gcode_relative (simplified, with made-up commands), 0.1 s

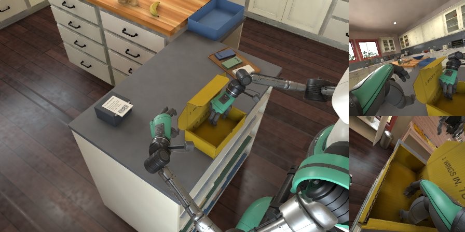R 492 -79 878, 6 -1 -100, 30 95 1, 41, tips 15 19 124, 24 75 125, 6 74 126, -10 40 66, -22 39 59. L 550 174 1066, 10 -71 -69, -67 46 -58, 44, tips 15 -17 124, 24 -77 125, 6 -76 125, -10 -40 66, -21 -39 60. Base. Camera 157 704 1871, 39 -52 -76, -80 -59 0

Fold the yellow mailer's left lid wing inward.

T1 G91 G1 X0.0 Y0.0 Z0.0 A0.0 B0.0 C0.0 S46.3
T2 G91 G1 X3.2 Y0.5 Z-3.0 A-1.6 B3.4 C0.3 S46.1
